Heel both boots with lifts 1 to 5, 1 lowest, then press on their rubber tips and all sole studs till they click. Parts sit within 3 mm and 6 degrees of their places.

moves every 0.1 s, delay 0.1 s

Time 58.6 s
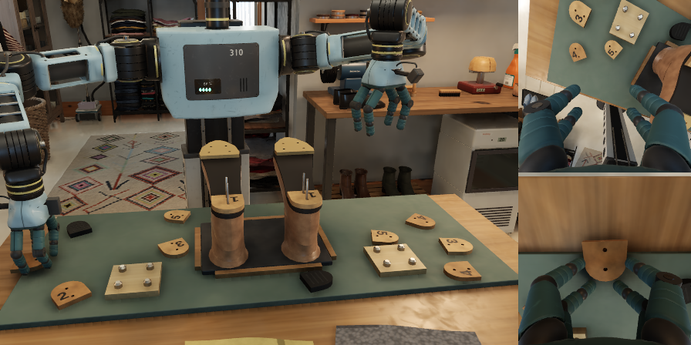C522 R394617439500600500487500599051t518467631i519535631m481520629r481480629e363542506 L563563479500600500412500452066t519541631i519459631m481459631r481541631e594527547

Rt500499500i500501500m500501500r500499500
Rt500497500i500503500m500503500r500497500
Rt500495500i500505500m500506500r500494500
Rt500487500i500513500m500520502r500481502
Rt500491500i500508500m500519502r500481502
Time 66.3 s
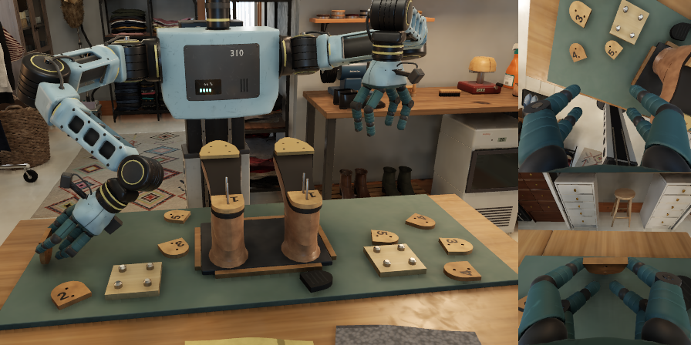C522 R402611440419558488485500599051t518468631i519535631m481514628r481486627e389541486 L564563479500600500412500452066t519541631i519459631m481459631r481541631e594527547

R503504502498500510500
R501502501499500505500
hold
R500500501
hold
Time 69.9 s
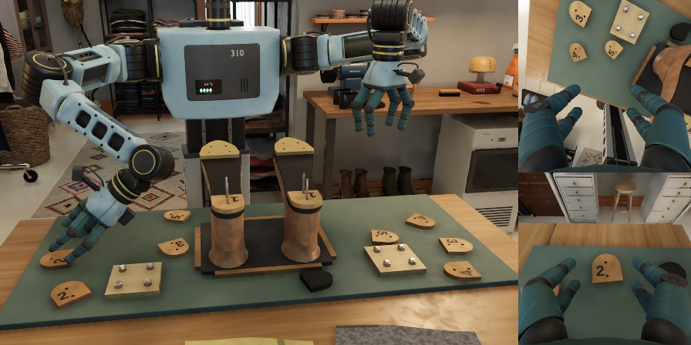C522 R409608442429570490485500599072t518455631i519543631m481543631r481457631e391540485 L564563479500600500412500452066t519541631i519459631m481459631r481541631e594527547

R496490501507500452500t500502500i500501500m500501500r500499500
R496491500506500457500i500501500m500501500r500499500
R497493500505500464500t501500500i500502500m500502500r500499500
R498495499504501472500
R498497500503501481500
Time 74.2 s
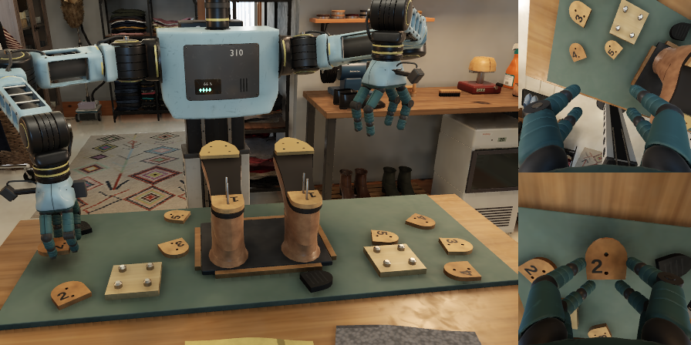C522 R406610442500600500476501597052t518468631i519536631m481523629r481479629e364540505 L563563479500600500412500452066t519541631i519459631m481459631r481541631e594527547

B501509500
R500499501 B503523500
B504535500
B504537500
R505497502500500501500 B503528501
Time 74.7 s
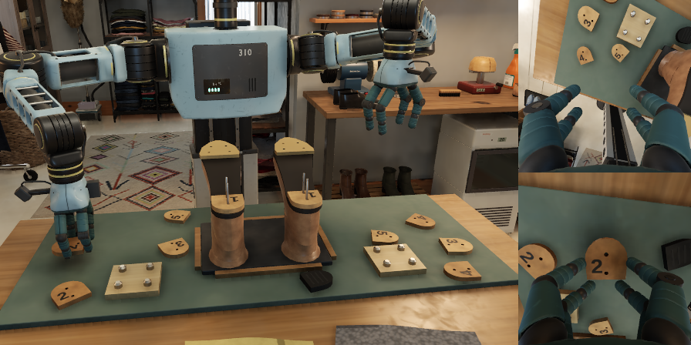C522 R412611443501600500476501597052t518468631i519536631m481523629r481479629e372540506 L570563480501600500412501452066t519541631i519459631m481459631r481541631e602527548

B502513501
hold
hold
hold
hold
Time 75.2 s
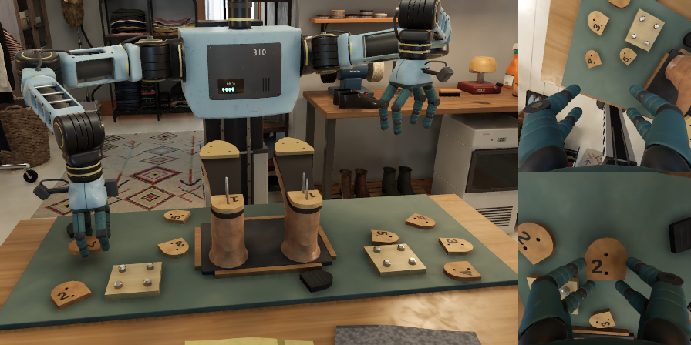C522 R420611444500600500476500597052t518468631i519536631m481523629r481479629e379540507 L578563481501600500412501452066t519541631i519459631m481459631r481541631e609527548

hold
hold
hold
hold
hold
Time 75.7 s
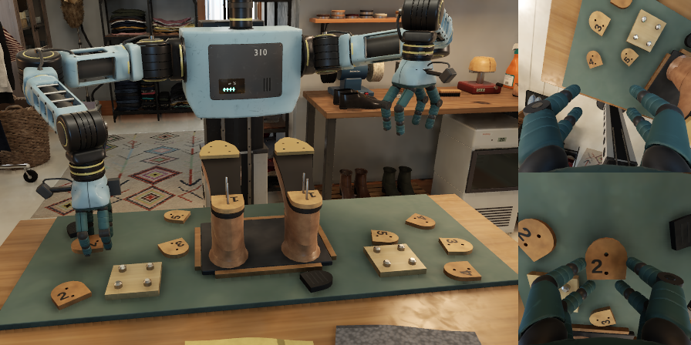C522 R422610444500600500476500597052t518468631i519536631m481523629r481479629e379540506 L579563481500600500412500452066t519541631i519459631m481459631r481541631e609527549

hold
hold
R501492501 L504503497t500499500m500501500r500499500
R502484501500499500500 L506507491500498500500
R506470502500495500500 L511519482500490500500
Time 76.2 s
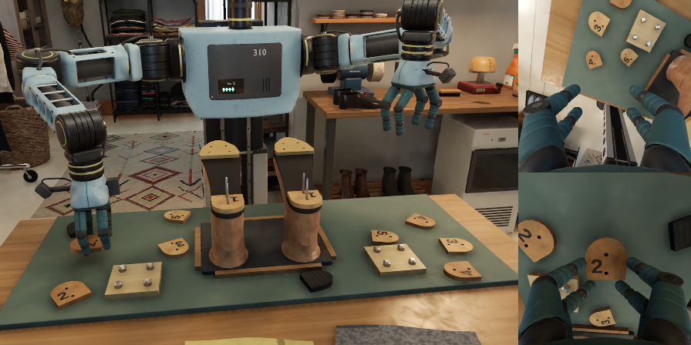C522 R421609444500600500476500597052t518468631i519536631m481523629r481479629e379540507 L579564480500600500412500452065t519541631i519459631m481459631r481541631e609527549

R512458502500490500500 L516532474500480500500
R524447503500484500500 L522546467499467500500
R536442504500479500500 L525556463499457500500
R548443505500475500500 L526561461499451500500
R557448506501472500500 L526563462499449499500
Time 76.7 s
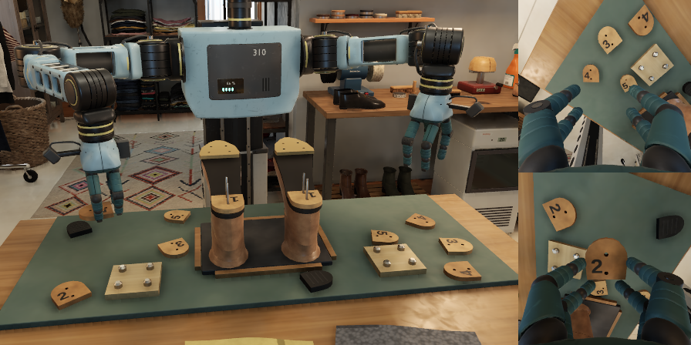C522 R430590445500600499457501590052t518468631i519536631m481523629r481479629e380536505 L587580467499600501439500421065t519540631i519459631m481459631r481540631e606531542

R563455506501470500500e536479471 L523559465499454499500
R567460507501469500500 L520554470498461499500
R569466507500468500500 L515544477498473499500
R572470508500468500500 L511534484498483499500
R573476508500467500500 L506522491499491499500
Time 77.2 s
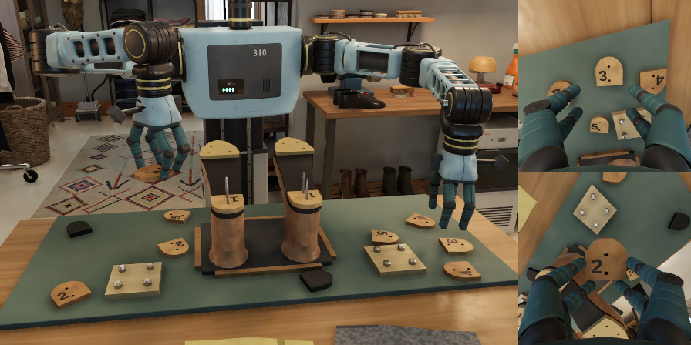C522 R458572447500600500422500562052t518468631i519536631m481523629r481479629e395528494 L595604453499600501492501400065t519540631i519459631m481459631r481540631e598540531

R574479508500468499500 L503513496
R575484508500468499500 L501506499
R576487508500469499500
R576492508499471499500
R575496508499474499500
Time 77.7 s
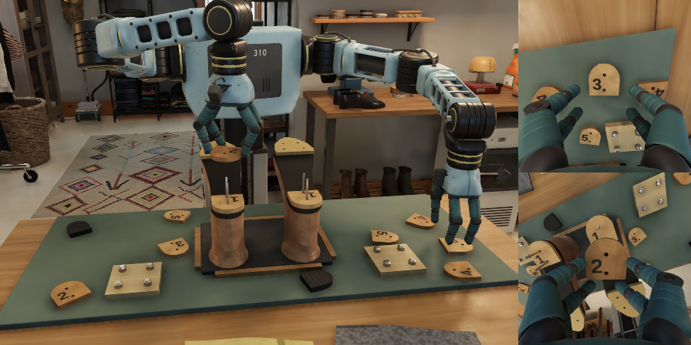C522 R487564449499600501403499524052t518468631i519536631m481523629r481479629e421523485 L597609451500600500498500400065t519540631i519459631m481459631r481540631e595543528

R569502507499478499500
R560507506499482499500
R545512505499487499500
R531515503499492499500
R516514501
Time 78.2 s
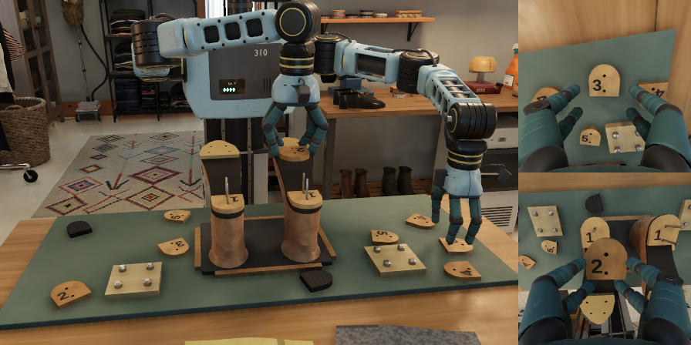C522 R517566452499600500401499490052t518468631i519536631m481523629r481479629e448523486 L597609451500600500498500400065t519540631i519459631m481459631r481540631e596543528

R506511500
hold
R499502501500500499500
hold
hold
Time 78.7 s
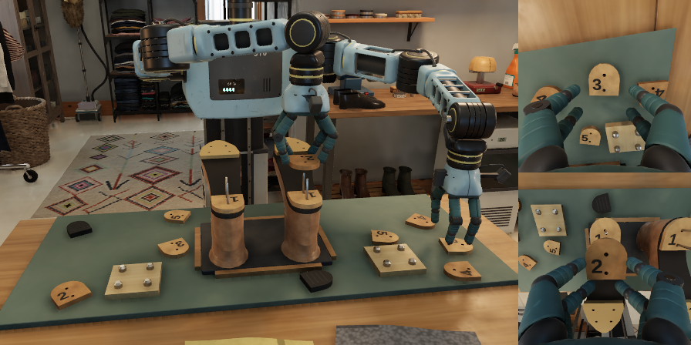C522 R521569452500600500401500488052t518468631i519536631m481523629r481479629e453525486 L597609451500600500497500400065t519540631i519459631m481459631r481540631e596543528

hold
hold
hold
R497499501 L498498501
R496499501 L497498501
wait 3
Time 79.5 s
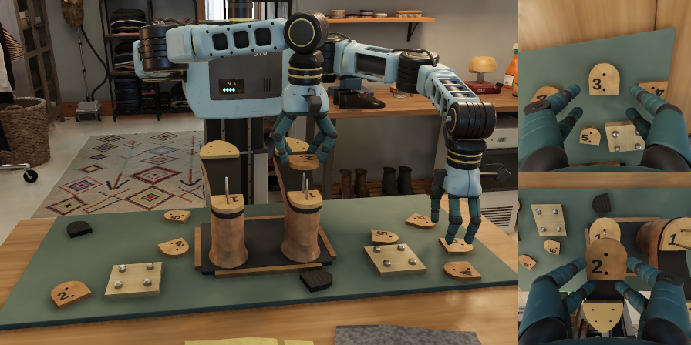C522 R520569452500600500401500488052t518468631i519536631m481523629r481479629e452525486 L597608451500600500498500400065t519540631i519459631m481459631r481540631e595543528

hold
R500501495 L499504502t500497500i500505500m500505500r500495500
R500502488 L498510502t500494500i500510500m500510500r500490500
R500506484 L498518502t500499500i500501500m500501500r500499500
R500509485 L498522501t500502500m500497500r500503500
R500512490 L499522501
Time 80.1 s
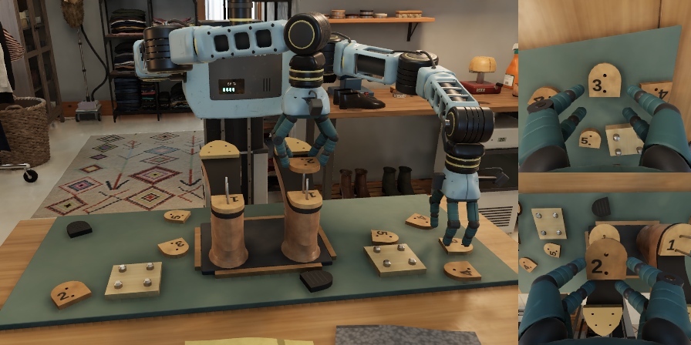C522 R521570448500600500401500488052t518468631i519536631m481523629r481479629e455526487 L596612452500600500497500400055t519536631i519465631m481465631r481535631e595545528

R499512496 L499518502
L499510502m500499500
Li500499500
hold
Lt500494500i500506500m500506500r500494500
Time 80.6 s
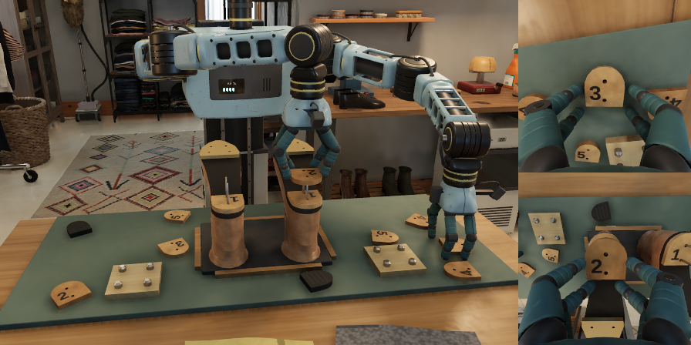C522 R521574446500600500401500488052t518468631i519536631m481523629r481479629e457528487 L596618452500600500497500400062t519540631i519462631m481461631r481539631e594547527

Lt500488500i500512500m500512500r500488500
Lr500488500
Lt500488500i500512500m500512500r500488500
Lt500499500i500502500m500501500r500499500
Lt500496499i500508499m500504499r500496499
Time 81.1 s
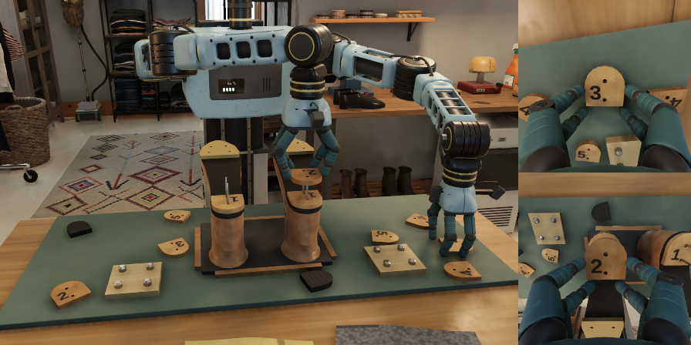C522 R521574446500600500401500488052t518468631i519536631m481523629r481479629e457528487 L596618452500600500497500400051t519533632i519467631m481468631r481528631e594547527

Lt500494498i500512497m500506498r500495498
Li500511498
Lt500492499i500513498m500508499r500494499
hold
hold
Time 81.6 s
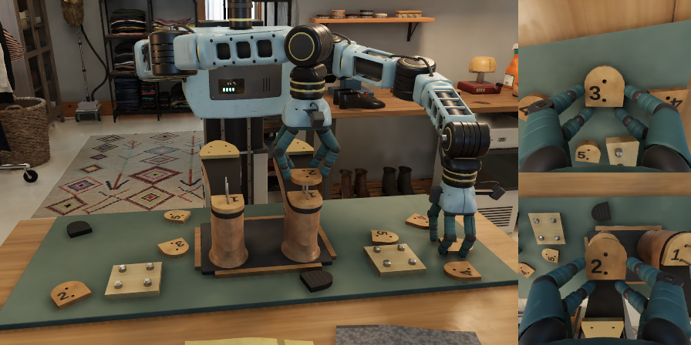C522 R521574446500600500401500488052t518468631i519536631m481523629r481479629e457528487 L596618452500600500498500400050t519533630i519467631m481476630r481522629e594547527

Lt500491499i500514498m500503499r500498499
L499501501
L499496501
L499489501
L499481501
L499476501
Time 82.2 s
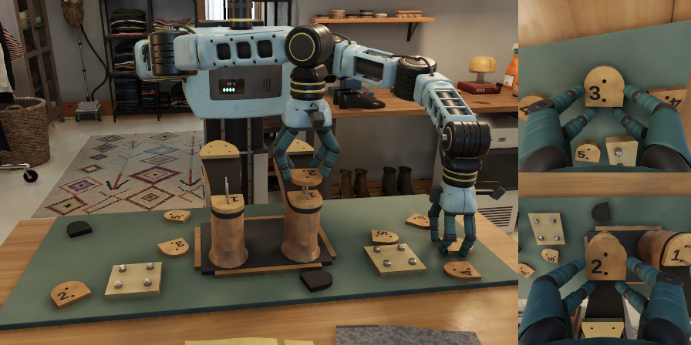C522 R521574446500600500401500488052t518468631i519536631m481523629r481479629e457528487 L596617452500600500497500400049t519532631i519467631m481480629r481519629e594547527

L498481501
L498489501
hold
hold
hold
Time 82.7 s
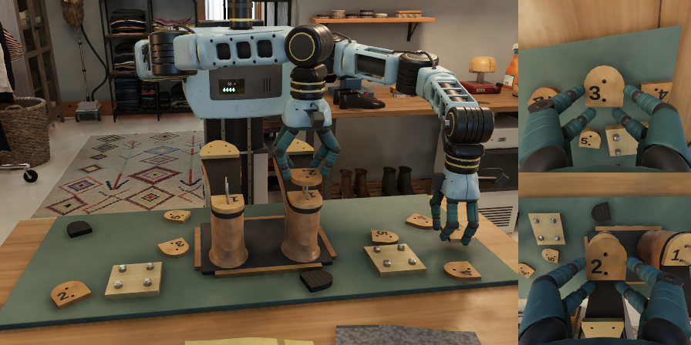C522 R521574446500600500401500488052t518468631i519536631m481523629r481479629e457528487 L596611452500600500498500400049t519532631i519467631m481480629r481519628e595544528

R498508501
R498515501 L498498501
R498523501 L496492501
R498523501t500507499i500490499 L492484501500502500500
R498518501t500502500i500497500 L481472501500509500500e500486500
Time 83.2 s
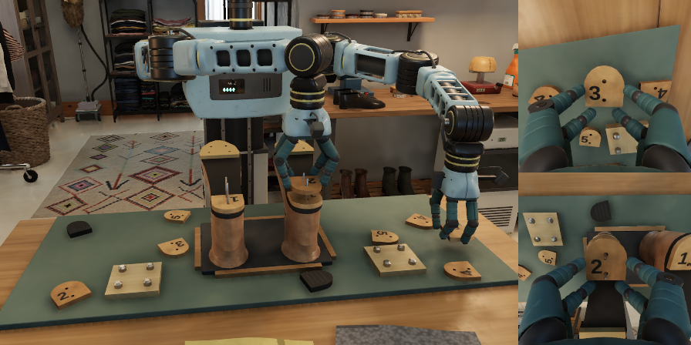C522 R521579446500600500401500488052t518468631i519536631m481523629r481479629e456530487 L596609452500600500497500400049t519532631i519467631m481480629r481519628e595544528

Rt500499500i500501500m500501500r500499500 L467463501500517500500e499483498
R498497501t500497500i500503500m500503500r500497500 L451456501500527500500e495479496
R497484501500501500500t500499500i500501500m500501500r500499500 L439454502500534500500
R490469498500506500500t500498500i500502500m500503500r500497500 L431455502500541500500
R479458495500513500500t500494500i500506500m500512501r500487501 L427457502500544500500
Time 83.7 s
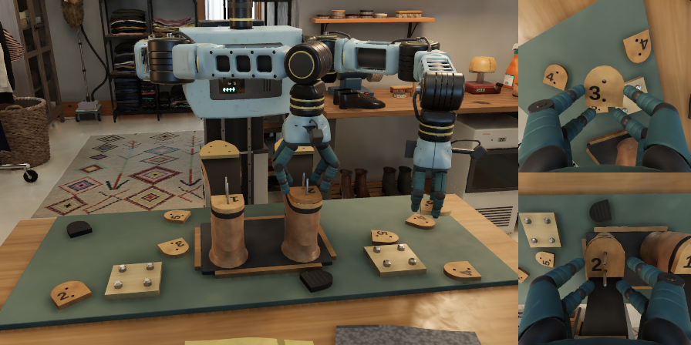C522 R521581445500600500401500488056t518466631i519538631m481525629r481477629e455531486 L582595451500600500471500404049t519532631i519467631m481480629r481519628e595537528

R458460488499525500500t500495500i500503500m500513501r500485501 L425460501501547500500
R439471481500535500500i500499500m500511501r500487501 L424462501501547500500
R425487476500544500500i500498500m500506501r500493501 L422464501501547500500
R421498474500549500500e441497495 L422467501500544501500
R422508475500552500500m500502501 L427472501500538501500
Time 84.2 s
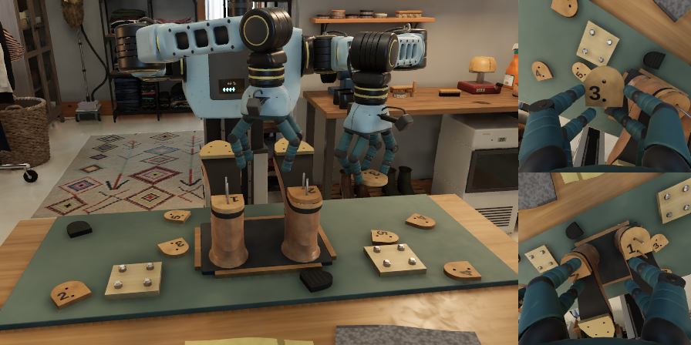C522 R503567439500600500403500526063t518461631i519540631m481537630r481463631e441525484 L550578452500600500417500444049t519532631i519467631m481480629r481519628e585530520

R425513476500553500500r500499500 L434477502500531501500
R428517477501554501500 L446484502500522500500
R431520478501555501500 L459491502500514500500
R432524478501555501500 L474498501500507501500
R434526478500555501500 L486502501
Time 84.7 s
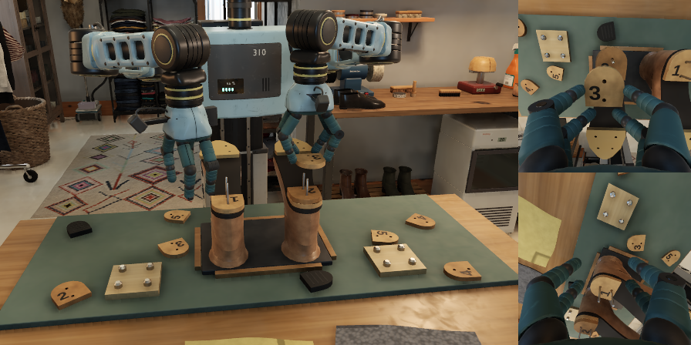C522 R468574427500600500458500591063t518461631i519540631m481539631r481461631e418526484 L522569452501600500401501487049t519532631i519467631m481480629r481519628e568525513

R433529478500554501500
R433532478499554501500
R433536479499552501500 L501500502
R435540479499550501500
R441543481500544501500
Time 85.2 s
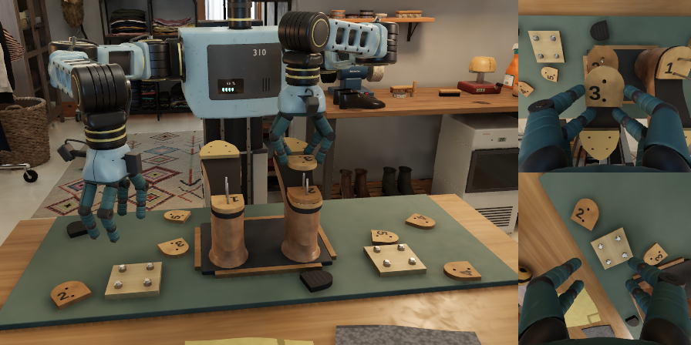C522 R438588417500600500537500593063t518461631i519540631m481539631r481461631e406533487 L519569452500600500401500488049t519532631i519467631m481480629r481519628e566526512

R449543484500537501500
R464539489499526501500
R477533493499517501500
R489524497
R496515500499503500500
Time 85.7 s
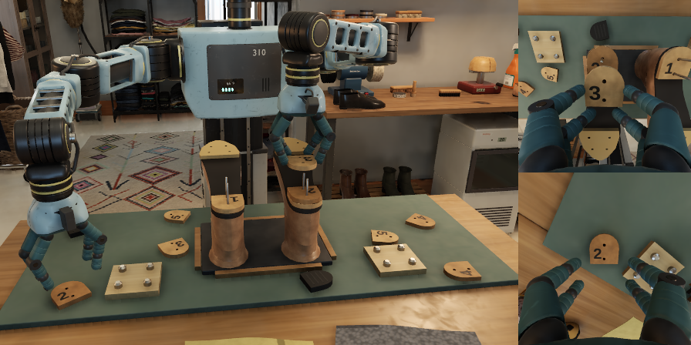C522 R420605411500600501574499567063t518461631i519540631m481539631r481461631e407541486 L519570452499600500401500488049t519532631i519467631m481480629r481519628e566526512

R500507501
R501502502
hold
hold
hold
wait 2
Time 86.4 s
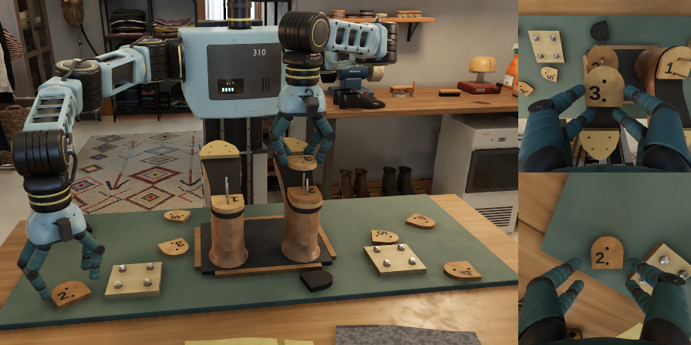C522 R419609410500600500575500566063t518461631i519540631m481539631r481461631e407543486 L519570452499600500401500488049t519532631i519467631m481480629r481519628e566526512

R503498503 L502500502
R504498503 L503500502
hold
R502498503
hold
hold
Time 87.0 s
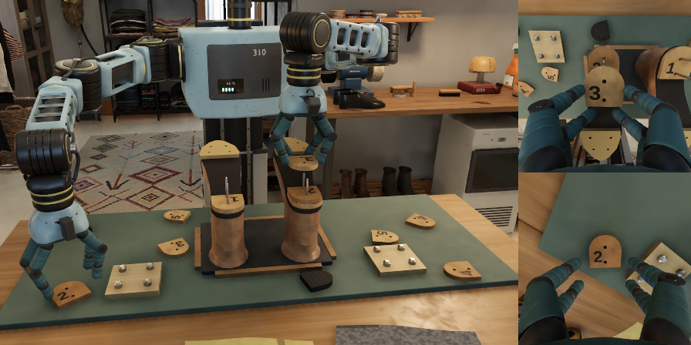C522 R420608411500600500575500566063t518461631i519540631m481539631r481461631e407543486 L520570452499600500401500488049t519532631i519467631m481480629r481519628e566526512

hold
R501504502 L502500496
R502509502 L503501490
R502517502 L504505486
R501522502 L503509486
R501523502 L503512491
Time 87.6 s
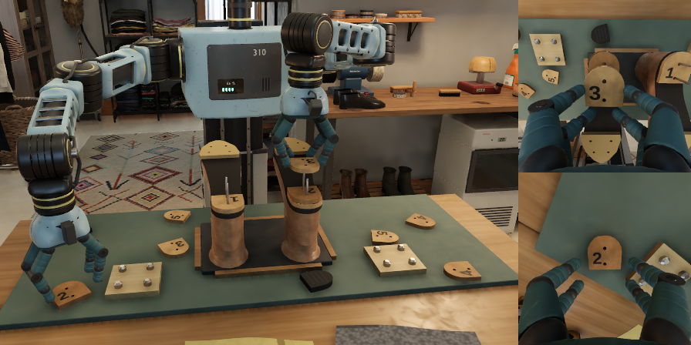C522 R420611411500600500575500566063t518461631i519540631m481539631r481461631e408544486 L520570449499600501401499488049t519532631i519467631m481480629r481519628e564526511

R500518502 L502511496
R501510502 L501507501
L501503502499500500500
Rt501500500
Rt501506500i500494500m500494500r500506500
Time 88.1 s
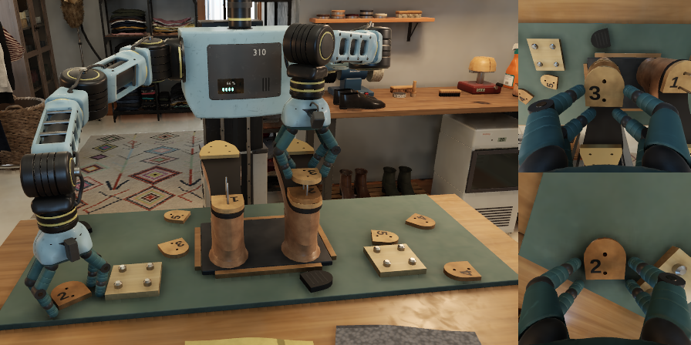C522 R420618411500600500575500566063t518460631i519540631m481539631r481461631e410547486 L521574446500600500401500488049t519532631i519467631m481480629r481519628e562528510

Rt500512500i500488500m500488500r500512500
Ri500488500r500512500
Rt500512500i500489500m500488500r500511500
Rt500499500i500501500m500489500r500505500
Rt500502499i500496499m500498499
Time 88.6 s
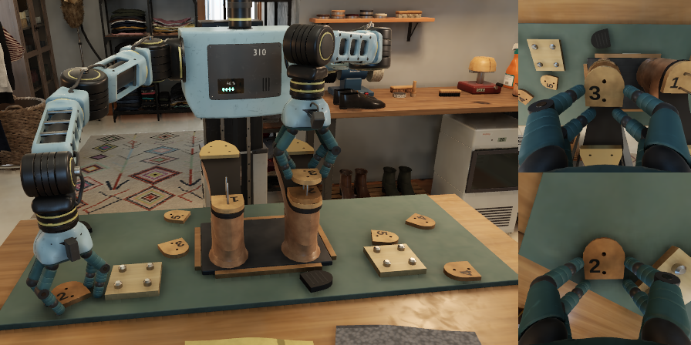C522 R420617411500600500575500566052t518465632i519534632m481534632r481472631e410547486 L521574446500600500401500488049t519532631i519467631m481480629r481519628e562528510

Rt500506498i500490498m500495498r500505498
Rt500509499i500487498m500494499r500507498
R500502502t500508499i500488498m500492498
Rt500508499i500486498m500493499r500506499
Rt500509499
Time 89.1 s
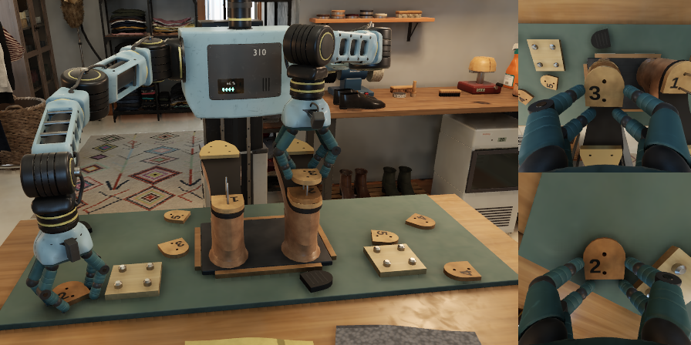C522 R421618411500600500575500566052t518466631i519534631m481527630r481479629e410547485 L521574446500600500401500488049t519532631i519467631m481480629r481519628e562528510

hold
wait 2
R500501502
R500496502
R500489502
R500480502
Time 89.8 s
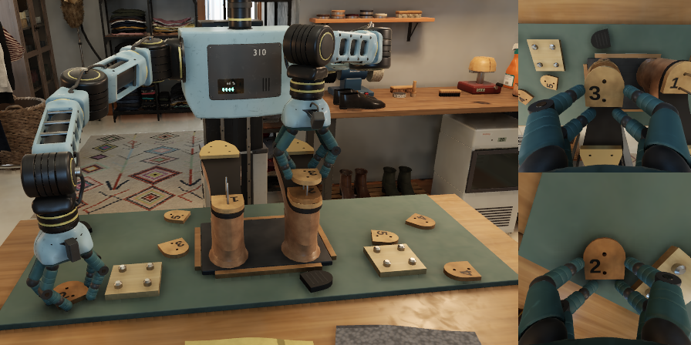C522 R421617411500600500575500566052t518466631i519534631m481523630r481483629e410547486 L521574446500600500401500488049t519532631i519467631m481480629r481519628e562528510

R500475502
R501480503
hold
hold
hold
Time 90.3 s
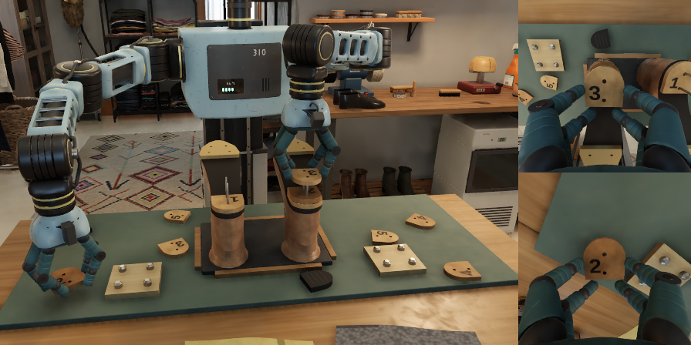C522 R420610411500600500575500566052t518466631i519534631m481523630r481483629e407544486 L521574446500600500401500488049t519532631i519467631m481480629r481519628e562528510

R502492502500499500500 L501505502
R504483504500496500500 L501511502
R512469508500485500500 L501516502
R521459514500473500500 L501517502t500494499i500511498
R531455520500460500500e490477504 L501513502t500498500i500504500
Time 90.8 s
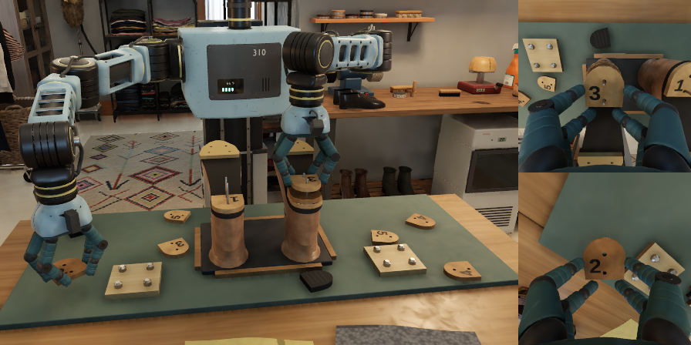C522 R422606411500600500571500570052t518466631i519534631m481523630r481483629e406542487 L520577446499600500401500488049t518532631i519467631m481480629r481519628e563530510

R537457524500452500500 Lt500501500i500499500m500499500r500501500
R541461525501447500500 L501496501t500503500i500497500m500497500r500503500
R541466526501446500500 L502485502t500501500i500499500m500499500r500501500
R542469525501445500500 L507470505500498500500t500502500i500498500m500497500r500503500
R541473525500445500500 L516462510500496500500t500506500i500494500m500486501r500515501
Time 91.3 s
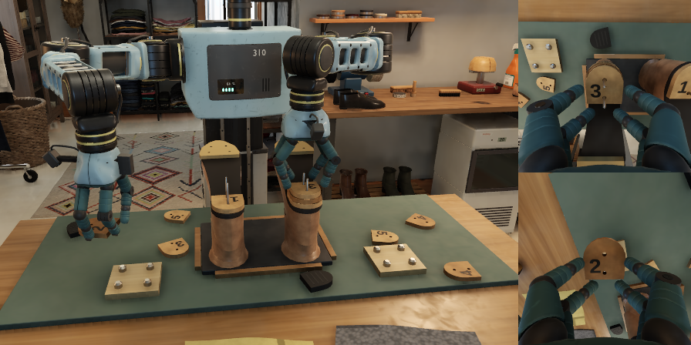C522 R438587421500600500503500600052t518466631i519534631m481523630r481483629e402533489 L521578446500600500401500488054t518534631i519465631m481478629r481521629e563530510

R542474525500445500500 L535467519500491500500t500505500i500497500m500485502r500516502
R542476526500446500500 L553483529500487500500i500498500m500487502r500514502
R543477526501446500500 L565503535500483500500m500492501r500508501
R544478527501446500500 L569519537500481500500e563507535
R546479527501446500500 L567530536501480500500
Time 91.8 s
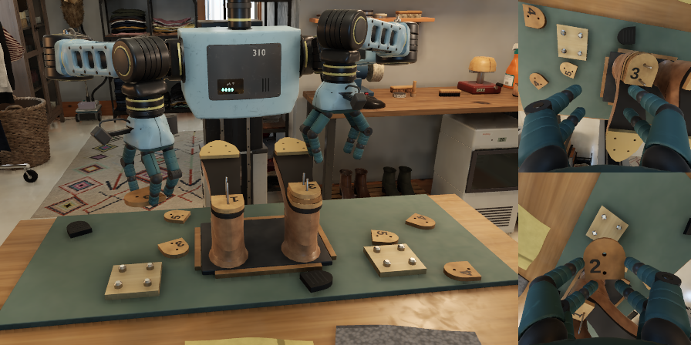C522 R454578430499600499435500576052t518466631i519534631m481523630r481483629e404529488 L536569454500600499403499475062t518539631i519461631m481463631r481536631e579526517

R547480529500447499500e522489493 L564536535501479500500r500502500
R548482529500450499500 L562540534501479500500
R547484529500455499500 L561542533501479500500
R542489526500466500500 L559545533501480500500
R533495521501477500500 L557546531501481500500
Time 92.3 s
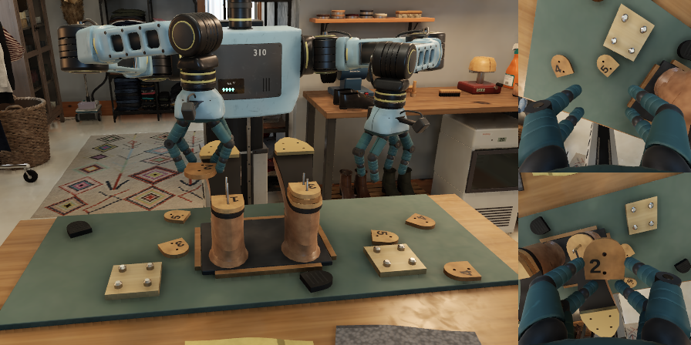C522 R477569443500600499400500503052t518466631i519534631m481523630r481483629e412525486 L566586469499600499417499444062t518539631i519461631m481461631r481539631e602533535

R522500514501488500500 L551545528501484499500
R512503509 L544542524501486499500
R504503504 L532535519500491499500
R500502502500500499500 L523528514500494499500
L513518509
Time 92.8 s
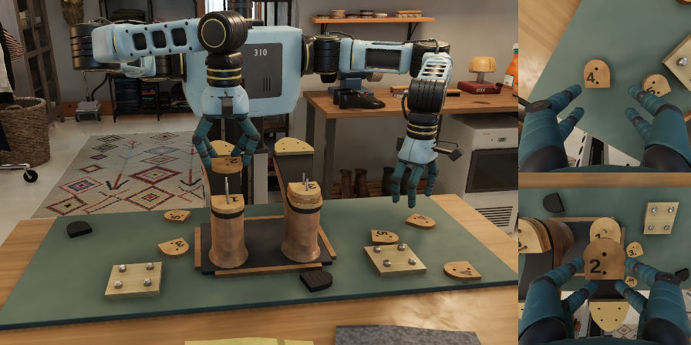C522 R485569448499600500401499488052t518466631i519534631m481523630r481483629e418525485 L586604480499600500431500428062t518539631i519461631m481461631r481539631e611540551

L507511505
L502506502
L500502501500500500500
hold
hold
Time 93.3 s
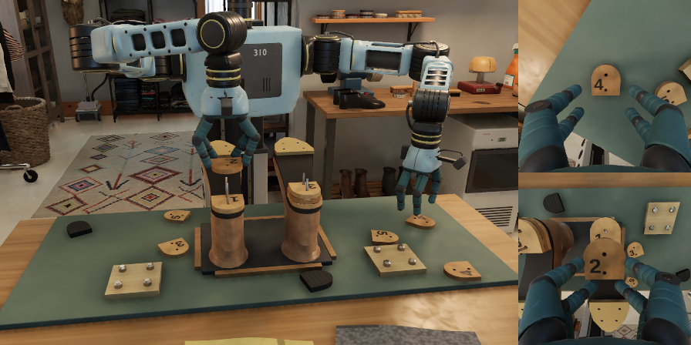C522 R485569448500600500401500488052t518466631i519534631m481523630r481483629e418525485 L589608481500600500432500426062t518539631i519461631m481461631r481539631e612541554

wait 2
R498499501
R497500500 L497499500
R496500500
L497499500
R498500501
hold
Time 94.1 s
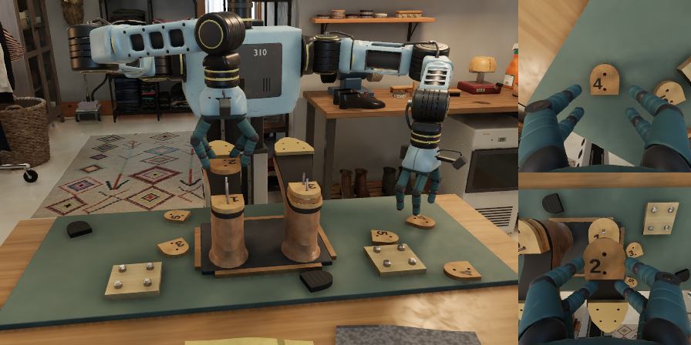C522 R484569448500600500401500488052t518466631i519534631m481523630r481483629e417525485 L589608481500600500432500426062t518539631i519461631m481461631r481539631e612541553

hold
R500500495 L499504501t500499500i500501500m500501500r500499500
R501502488 L499510501
R501505484 L499518501
R501509484 L499522501
R501512490 L499522501
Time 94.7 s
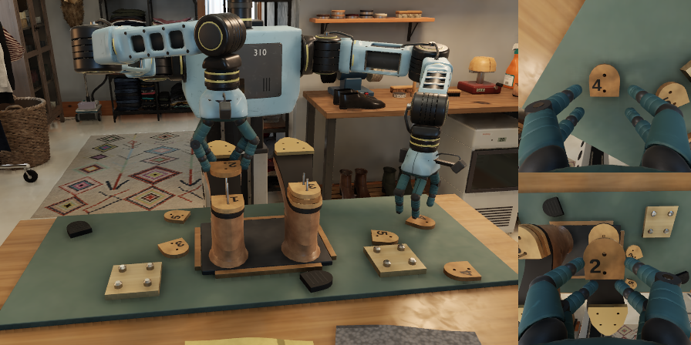C522 R484570445500600500401500488052t518466631i519534631m481523630r481483629e420525484 L588610481500600500432500426061t518538631i519462631m481462631r481539631e611542553

R500512495 L499518501
L499510501
R498503501 L499504501
hold
R499500501 Lt500494500i500506500m500506500r500494500
